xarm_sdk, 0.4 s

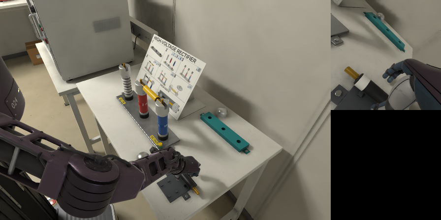R 570 -206 29, 0 0 -100, 97 25 0, 53, tips 13 6 105, 20 73 106, 5 72 105, -8 33 55, -18 33 50. Base. Camera 364 -581 701, 25 71 -66, 94 -33 -1
arm.set_servo_cartesian([570.4, -206.3, 28.8, 179.9, -0.2, 104.5])
arm.set_gripper_position(562)
arm.move_thumb(12.5, 6.5, 104.7)
arm.move_index(20.0, 72.5, 105.7)
arm.move_middle(4.8, 72.1, 105.2)
arm.move_ring(-7.9, 33.3, 55.4)
arm.move_little(-17.6, 32.6, 49.8)
base.move(0.0, 0.0, 0.0)

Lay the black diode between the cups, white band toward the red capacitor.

arm.set_servo_cartesian([570.7, -205.9, 8.4, 179.8, -0.2, 104.5])
arm.set_gripper_position(219)
arm.move_thumb(12.4, 22.5, 104.8)
arm.move_index(20.0, 53.0, 105.8)
arm.move_middle(5.8, 52.4, 105.4)
arm.move_ring(-8.0, 33.3, 55.5)
arm.move_little(-17.4, 32.6, 49.7)
base.move(0.0, 0.2, 0.0)
